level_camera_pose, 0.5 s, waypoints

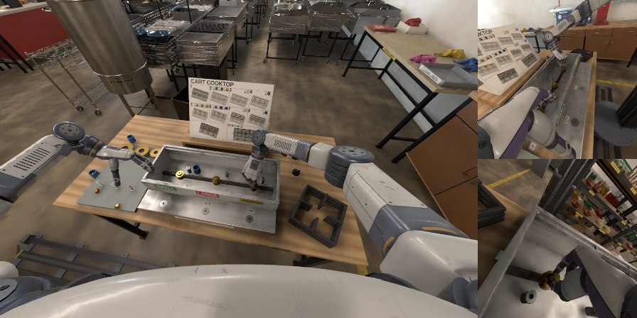R 73 663 376, 1 100 0, -41 0 -91, 2, tips 16 35 124, 16 60 125, 6 44 67, -10 40 59, -21 40 53. L -391 513 316, 24 87 -44, -88 0 -47, 96, tips 15 12 123, 21 -106 124, 4 -106 125, -13 -107 122, -28 -104 102. Base. Head 0 52. Camera 1525, 0 79 62, 100 0 0
R518666344501600500459500409002t500500500i500500500m500500500r500500500l500500500 L402628329524587456412500453096t500500500i500500500m500500500r500500500l500500500 B500500500 E500500

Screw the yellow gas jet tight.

R518666344500600500402500480000t500505499i502495499m500500498r500501498l500500499 B500501500
